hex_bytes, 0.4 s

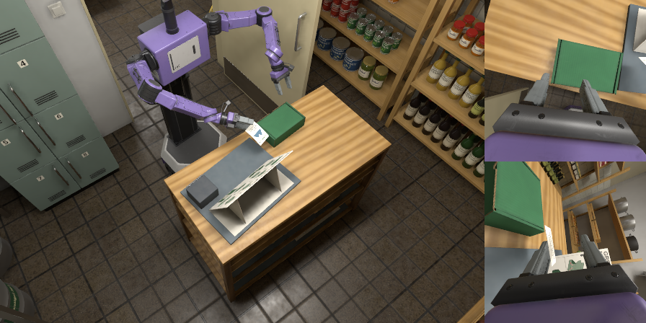R 11 1530 1183, 97 23 -11, 20 -95 -23, 60. L 203 1514 1409, 31 88 -35, -75 0 -66, 60. Base. Camera 2583, -2 85 53, 100 2 0

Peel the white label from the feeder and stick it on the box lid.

8068017FF800800800FFF9CA7AE9AE800800800A89800800800
